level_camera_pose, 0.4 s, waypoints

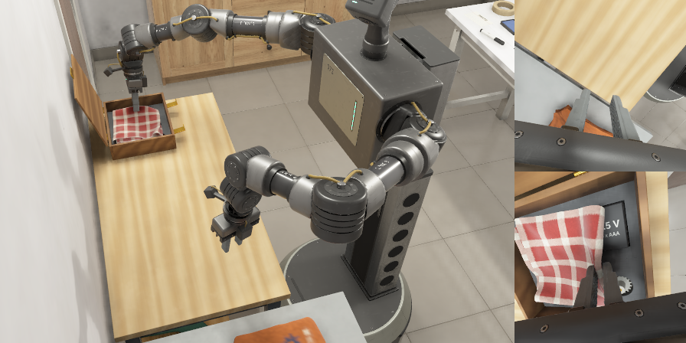R -429 1244 1570, -2 96 -26, -29 25 93, 10. L -57 1107 853, -12 99 7, 79 6 61, 30. Base. Camera 2111, 0 71 71, 100 -1 0
R393811642498596474471525593010 L486777463488599507579506561030 B500500500

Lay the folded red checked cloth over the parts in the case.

R392814645497596474471524593006
